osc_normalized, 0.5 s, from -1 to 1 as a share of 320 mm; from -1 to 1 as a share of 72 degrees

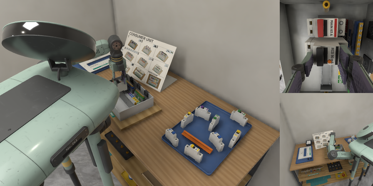R 579 118 132, 0 0 -100, 89 -45 0, 44. Base. Camera -183 -508 829, 65 42 -63, 51 -86 -4

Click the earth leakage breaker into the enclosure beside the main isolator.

[0.007, 0.017, -0.082, 0.000, 0.000, 0.008, 0.42, 0.000, 0.000, 0.000]
